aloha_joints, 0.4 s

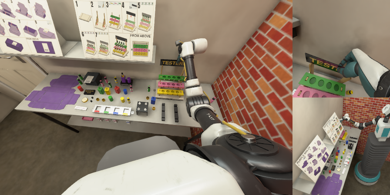R joints 40 24 82 17 -78 25, 628 -407 266, 19 18 -97, 89 -44 9, 0, tips 15 40 124, 16 54 126, 6 44 64, -10 43 57, -22 42 52. Torso joints 439. Base. Head -14 55. Camera 63 -22 711, 55 -14 -82, -24 -97 0
[0.701, 0.414, 1.430, 0.293, -1.367, 0.444, 0.00, 0.015, 0.040, 0.124, 0.016, 0.054, 0.126, 0.006, 0.044, 0.064, -0.010, 0.043, 0.057, -0.022, 0.042, 0.052, 0.439, 0.000, 0.000, 0.000, -0.245, 0.961]

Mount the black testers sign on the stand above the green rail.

[0.687, 0.415, 1.427, 0.295, -1.351, 0.445, 0.00, 0.016, 0.047, 0.122, 0.017, 0.046, 0.123, 0.006, 0.045, 0.065, -0.010, 0.042, 0.057, -0.021, 0.042, 0.051, 0.439, 0.000, 0.000, 0.000, -0.245, 0.961]
